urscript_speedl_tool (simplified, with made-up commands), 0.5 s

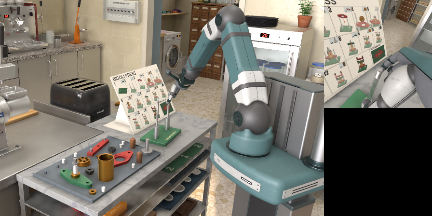R 62 499 1555, -44 89 8, 19 0 98, 43, tips 15 7 119, 15 87 123, 6 43 74. Base. Camera 670, 2 33 94, 100 -6 0

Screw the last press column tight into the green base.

speedl(in_tool([-0.047, 0.002, 0.106, -0.01, 0.01, -0.03]), a=5)
rq_move(190)
set_thumb([0.003, 0.019, -0.015])
set_index([0.002, -0.018, -0.013])
set_middle([0.000, 0.000, 0.000])
set_base([0.000, 0.000, 0.000])
